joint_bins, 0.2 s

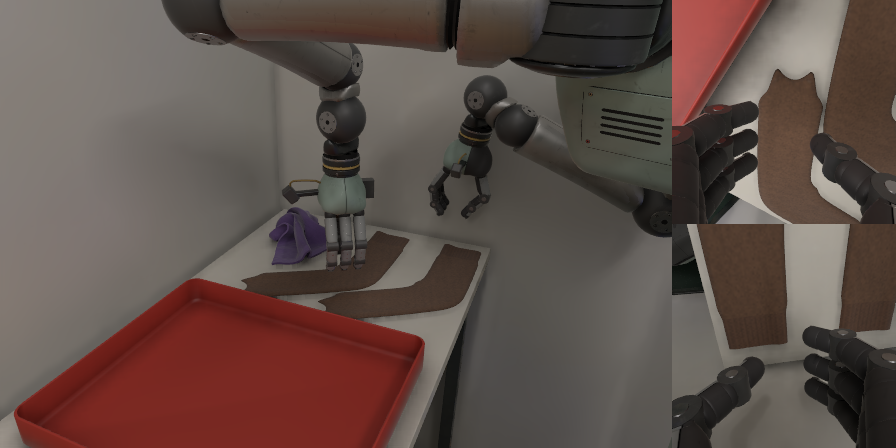R joints 0 10 -20 124 17 -112 -19, 446 -171 915, 17 1 -99, 90 41 16, 30, tips 0 -24 144, 23 23 146, 0 23 146, -23 23 146. L joints 92 30 -113 109 -69 -4 -46, 457 137 915, -2 1 -100, 84 -55 -2, 40, tips 0 30 145, 23 -28 147, 0 -28 147, -23 -28 147. Torso joints 818. Base. Camera -138 696 1357, 67 -61 -43, -68 -74 0

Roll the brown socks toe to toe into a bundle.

128 128 128 127 128 128 128 60 128 128 128 128 128 128 128 128 128 128 128 128 127 128 128 127 129 127 127 80 128 128 128 128 128 128 128 128 128 128 128 128 128 128 128 128
